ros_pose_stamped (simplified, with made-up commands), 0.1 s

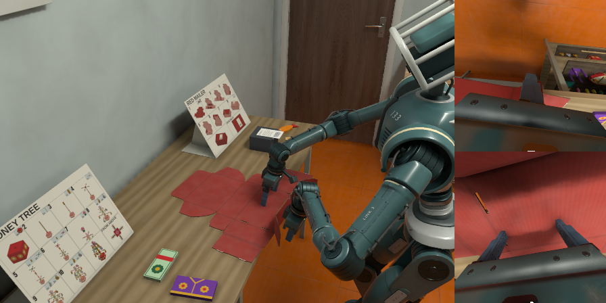R 524 -52 796, 17 -2 -99, 10 100 0, 100. L 380 177 814, 23 -2 -97, 13 99 1, 0. Base. Camera 129 1234 1763, 35 -79 -49, -92 -39 -3
right_pose: {position: {x: 0.5242, y: -0.0520, z: 0.7961}, orientation: {x: 0.049, y: 0.995, z: -0.004, w: 0.086}}
right_gripper: {position: 0.0999}
left_pose: {position: {x: 0.3796, y: 0.1767, z: 0.8139}, orientation: {x: 0.065, y: 0.991, z: -0.002, w: 0.117}}
left_gripper: {position: 0.0000}
base: {forward: 0.0000, left: 0.0000, turn_left: 0.000}

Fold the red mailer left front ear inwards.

right_pose: {position: {x: 0.5215, y: -0.0572, z: 0.7753}, orientation: {x: 0.052, y: 0.995, z: -0.013, w: 0.079}}
right_gripper: {position: 0.1003}
left_pose: {position: {x: 0.4173, y: 0.1861, z: 0.8102}, orientation: {x: 0.065, y: 0.991, z: -0.002, w: 0.116}}
